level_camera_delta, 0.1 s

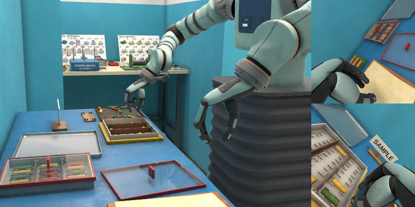R -72 306 1277, -1 100 -1, -97 -1 -25, 8, tips 12 25 104, 13 54 105, 5 37 62. L 118 203 645, 0 100 1, 100 0 9, 22, tips 13 -22 105, 17 -56 105, 3 -57 105. Base. Camera 1166, 0 22 98, 100 -2 0

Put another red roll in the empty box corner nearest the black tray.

R505497552500499500500t500500500i500500500m500500500 L500499501500500500501t500500500i500500500m500500500 B500500500
